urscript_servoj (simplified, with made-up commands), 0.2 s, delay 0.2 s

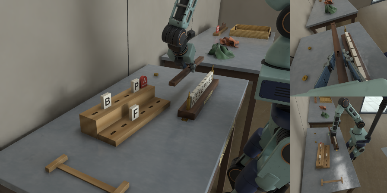R joints 3 41 20 125 -72 67 -14, 397 -115 940, 0 -77 -64, -100 0 0, 25. Torso joints 412. Base. Camera 84 958 1292, 40 -82 -41, -89 -45 1
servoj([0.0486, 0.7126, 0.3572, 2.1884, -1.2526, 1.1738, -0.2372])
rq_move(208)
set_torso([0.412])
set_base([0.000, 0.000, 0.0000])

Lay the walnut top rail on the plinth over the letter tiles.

servoj([0.0292, 0.6911, 0.3564, 2.2992, -1.2695, 1.1434, -0.1381])
rq_move(254)
